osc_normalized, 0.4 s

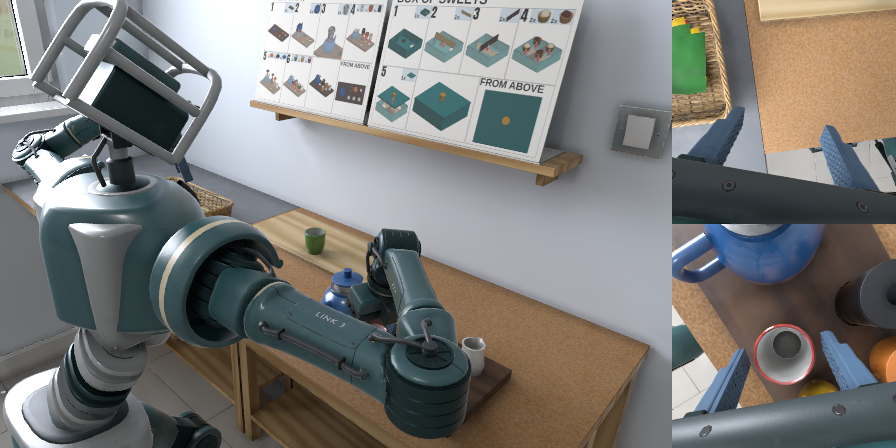R 322 -272 70, 11 28 -95, 93 -36 0, 72. L 346 368 224, 24 -9 -97, -34 -94 1, 77. Base. Camera -306 -769 631, 67 63 -40, 69 -73 1

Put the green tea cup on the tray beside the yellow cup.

[-0.007, -0.017, 0.199, 0.000, 0.000, 0.000, -0.31, 0.000, 0.000, 0.000, 0.000, 0.000, 0.000, -0.40, 0.000, 0.000, 0.000]
